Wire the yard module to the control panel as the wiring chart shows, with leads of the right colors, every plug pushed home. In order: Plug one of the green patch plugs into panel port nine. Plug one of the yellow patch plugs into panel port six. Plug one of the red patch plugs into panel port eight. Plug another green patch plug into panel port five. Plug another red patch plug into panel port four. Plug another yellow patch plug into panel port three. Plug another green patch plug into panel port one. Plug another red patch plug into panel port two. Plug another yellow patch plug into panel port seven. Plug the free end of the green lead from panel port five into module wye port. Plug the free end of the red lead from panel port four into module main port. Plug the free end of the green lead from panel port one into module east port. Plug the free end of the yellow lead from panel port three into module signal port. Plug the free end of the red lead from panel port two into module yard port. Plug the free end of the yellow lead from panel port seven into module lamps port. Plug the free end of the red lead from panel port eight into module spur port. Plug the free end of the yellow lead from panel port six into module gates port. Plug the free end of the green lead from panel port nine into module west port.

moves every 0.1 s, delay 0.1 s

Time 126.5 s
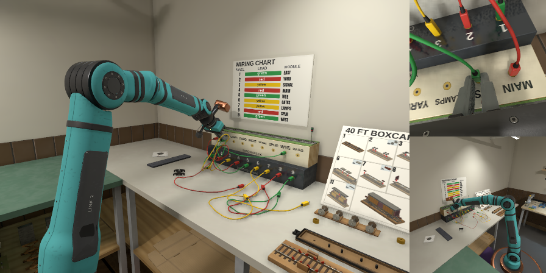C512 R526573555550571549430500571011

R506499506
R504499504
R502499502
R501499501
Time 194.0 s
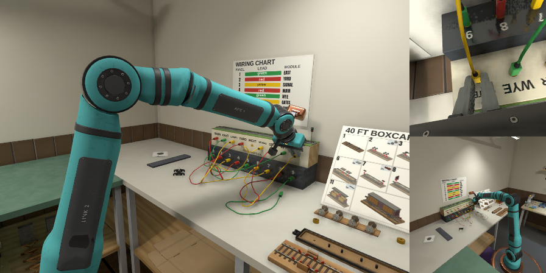C512 R596573486551570550430500571011

R499498499500500500510
hold
hold
hold
R496494496
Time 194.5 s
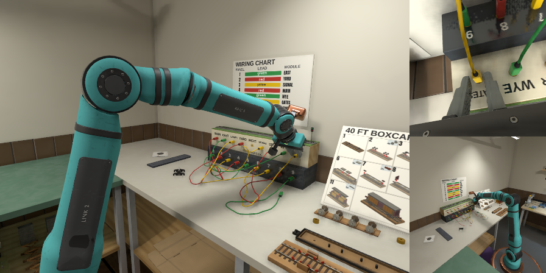C512 R596573486551570550430500571021

R491490492
R484491482500498500500
R479498473500495500500
R475509463500492500500
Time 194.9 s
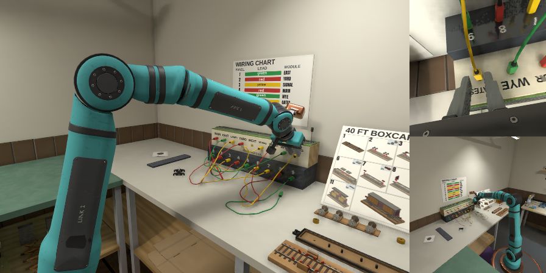C512 R592571482550570551429500570021

R473519458500490500500
R471526455500489501500
R471529455499488501500
R474532461499488501500
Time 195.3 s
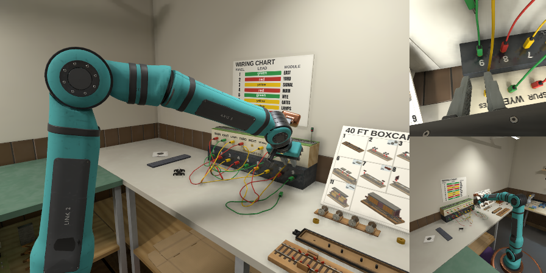C512 R583579467544570557421500561021

R478536468499488500500
R486534479500490500500
R492528489500493501500
R496516496
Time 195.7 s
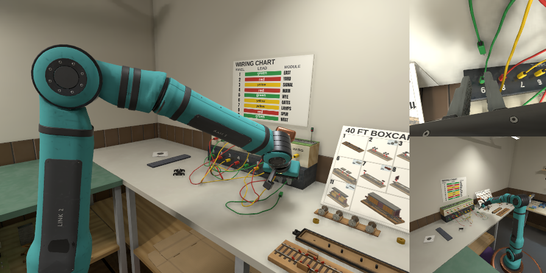C512 R576591457536570562413501549021

hold
hold
hold
hold
R502505503
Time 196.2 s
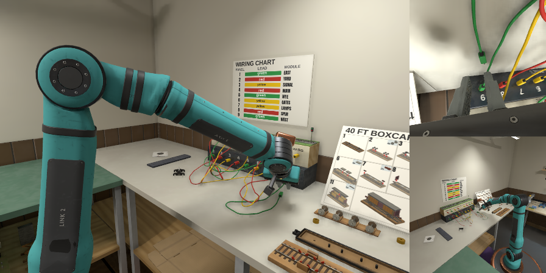C512 R575594456534571562412500548021

R503511507
R503516511
R500515512
R496510511
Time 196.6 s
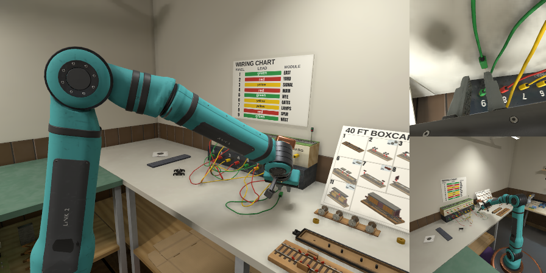C512 R577599459534571562412499548021

R493505509
R493500506
R496500502
R498505500
